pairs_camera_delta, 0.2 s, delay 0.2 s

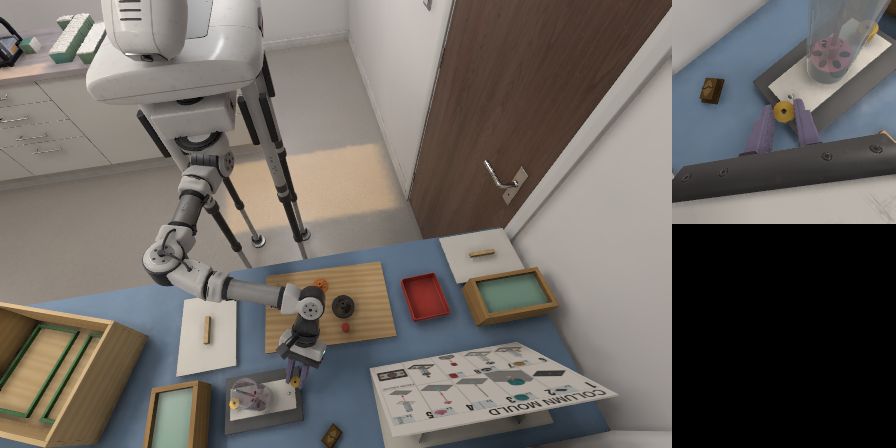R -104 402 794, -20 95 23, -94 -26 23, 25. Base. Camera 932, -5 -55 -83

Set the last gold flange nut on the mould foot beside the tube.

position x=-11 y=+12 z=-5 grip=-25 | base forward=+0 left=+0 turn_left=+0.0
